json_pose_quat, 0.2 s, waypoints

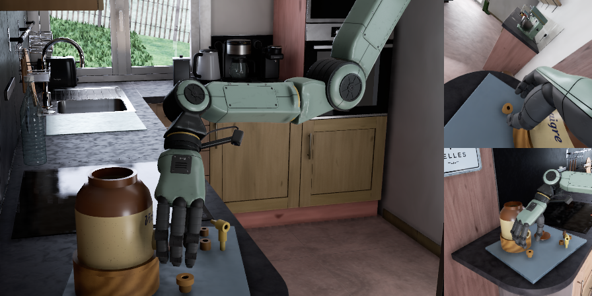R 544 426 91, 5 4 -100, -4 100 4, 56, tips 20 19 149, 27 93 150, 5 94 150, -16 95 145. Camera 440 1354 514, 5 -97 -26, -100 -5 0
{"arm": {"position": [0.544, 0.426, 0.091], "rotation": [0.024, -0.019, 0.999, 0.021], "gripper": 0.056, "thumb": [0.020, 0.019, 0.149], "index": [0.027, 0.093, 0.150], "middle": [0.005, 0.094, 0.150], "ring": [-0.016, 0.095, 0.145]}}

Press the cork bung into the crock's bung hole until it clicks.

{"arm": {"position": [0.545, 0.425, 0.089], "rotation": [0.029, -0.026, 0.999, 0.022], "thumb": [0.020, 0.018, 0.148], "middle": [0.005, 0.093, 0.150]}}
